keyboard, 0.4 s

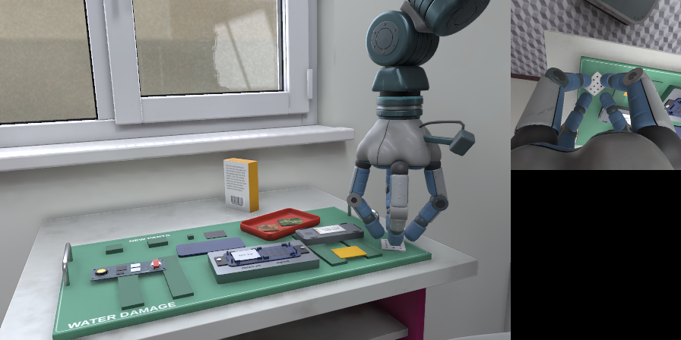R 194 209 571, -1 100 0, -97 -1 25, 26, tips 0 -23 158, 23 0 157, 0 22 157, -22 0 157. Camera 246, -1 20 98, 100 3 0

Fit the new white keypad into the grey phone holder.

> f10 s1 x1
